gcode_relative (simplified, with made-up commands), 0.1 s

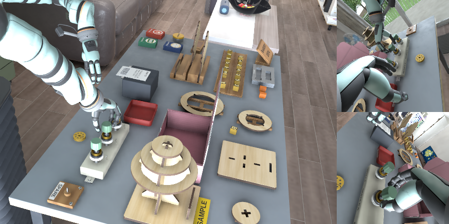R 500 -89 101, 0 -1 -100, 70 71 0, 34, tips 13 16 105, 21 63 106, 5 62 105. L 432 100 149, 0 0 -100, -51 86 0, 52, tips 13 -7 105, 20 -72 105, 5 -72 105. Camera 604 -873 732, 7 81 -58, 99 -2 10

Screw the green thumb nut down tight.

T1 G91 G1 X0.0 Y0.5 Z0.4 A0.1 B-0.1 C11.9 S34.2
